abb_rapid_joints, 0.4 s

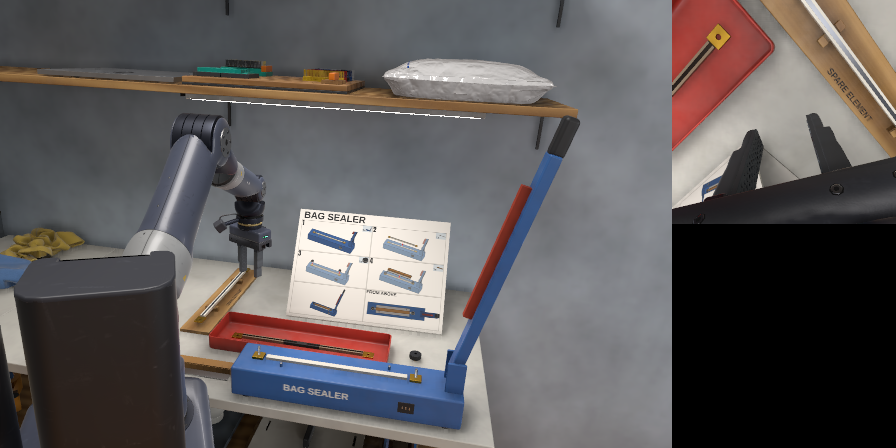R joints 25 57 57 0 67 29, 584 -250 134, -1 0 -100, 81 59 -1, 44. Torso joints 542. Base. Camera -655 -75 685, 90 -30 -32, -30 -95 5
MoveAbsJ [25.4,56.7,57.4,-0.3,66.6,28.6], vmax, fine, tool0;
g_MoveTo 43.9;
Set_torso [541.8];
Set_base [0.0,0.0,0.0];

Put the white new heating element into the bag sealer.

MoveAbsJ [18.7,66.6,34.5,0.1,79.5,13.5], vmax, fine, tool0;
Set_base [0.1,0.0,0.0];
